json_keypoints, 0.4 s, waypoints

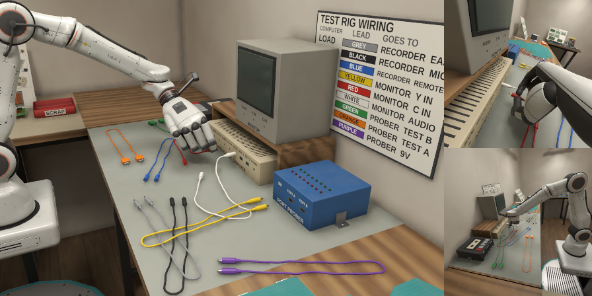R 644 -122 41, 38 -19 -91, -8 -98 17, 0, tips 25 53 154, 27 78 156, 9 64 89, -14 61 79, -31 60 72. Base. Camera 223 -1093 519, 39 83 -40, 90 -43 0
{"arm": {"points": [598.3, -99.3, 149.8, 644.6, -112.3, 39.4, 642.9, -132.0, 42.8], "thumb": [24.8, 53.3, 153.9], "index": [26.8, 78.0, 156.1], "middle": [8.9, 64.1, 88.8], "ring": [-14.1, 60.6, 79.1], "little": [-31.2, 59.9, 71.7]}, "base": [0.0, 0.0, 0.000]}

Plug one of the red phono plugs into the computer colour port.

{"arm": {"points": [614.8, -108.4, 143.8, 665.3, -112.6, 34.6, 665.2, -132.5, 37.1], "thumb": [28.0, 75.9, 141.0], "index": [30.6, 57.0, 142.1], "ring": [-14.8, 60.4, 79.3], "little": [-30.3, 59.4, 71.6]}, "base": [0.0, 0.1, 0.000]}
